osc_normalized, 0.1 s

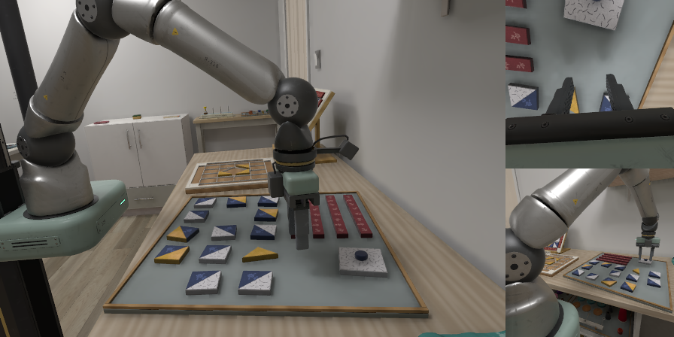R 584 -273 70, 1 0 -100, 6 -100 0, 44. Base. Camera 502 -782 337, 2 96 -27, 100 -4 -7

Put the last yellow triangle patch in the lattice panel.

[0.000, 0.000, 0.000, 0.000, 0.000, 0.000, 0.19, 0.000, 0.000, 0.000]
